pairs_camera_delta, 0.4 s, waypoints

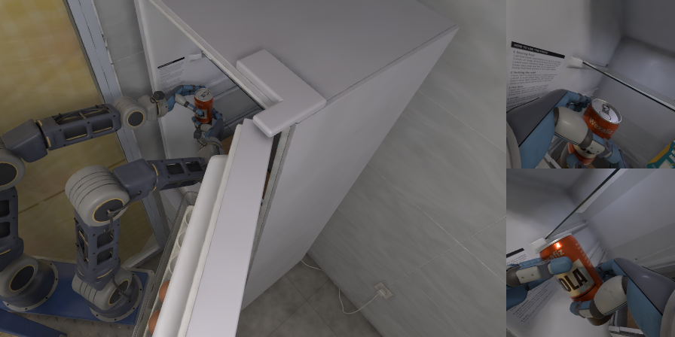R -162 -171 1051, -64 -61 47, 76 -49 42, 52, tips 12 10 105, 17 75 107, 2 74 106, -11 74 102. L -160 -209 1000, 93 20 31, 1 83 -56, 81, tips 13 10 103, 18 -89 104, 3 -89 105, -11 -90 102. Camera 1230, 10 -56 -82

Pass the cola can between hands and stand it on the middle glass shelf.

R: position x=+0 y=-2 z=-2 rotation rx=+0.1 ry=+0.0 rz=+0.1 grip=-15 thumb thumb_x=+0 thumb_y=+23 thumb_z=-4 index index_x=+0 index_y=-4 index_z=+0 middle middle_x=+1 middle_y=-15 middle_z=-2 ring ring_x=+1 ring_y=-5 ring_z=+0 | L: position x=+0 y=+0 z=+0 grip=-2 thumb thumb_x=+0 thumb_y=-4 thumb_z=+1 index index_x=+0 index_y=+5 index_z=+1 middle middle_x=+0 middle_y=+5 middle_z=+0 ring ring_x=+0 ring_y=+5 ring_z=+0
